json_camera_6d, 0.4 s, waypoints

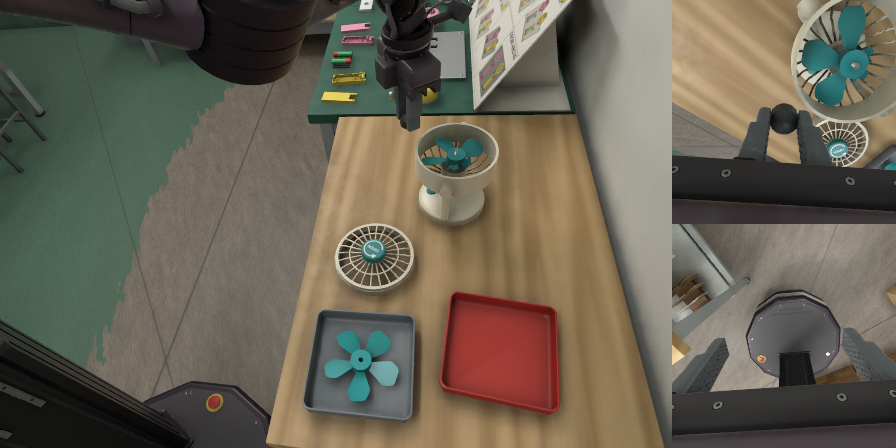R -172 383 374, 13 60 79, -61 67 -41, 110. L 117 -174 705, 14 61 78, 38 70 -61, 25. Base. Camera 1436, -14 -60 -79
{"right": {"position": [-0.172, 0.383, 0.374], "rotation": [0.777, 0.427, -0.461, -0.614, 0.673, -0.412], "gripper": 0.110}, "left": {"position": [0.117, -0.174, 0.705], "rotation": [0.916, -0.379, 0.132, 0.377, 0.699, -0.607], "gripper": 0.025}, "base": [0.000, 0.000, 0.000]}

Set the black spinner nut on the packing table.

{"right": {"position": [-0.172, 0.382, 0.375], "rotation": [0.778, 0.428, -0.461, -0.614, 0.673, -0.412], "gripper": 0.110}, "left": {"position": [0.057, -0.167, 0.784], "rotation": [0.982, 0.022, -0.187, -0.131, 0.793, -0.594], "gripper": 0.001}, "base": [0.000, 0.000, 0.000]}
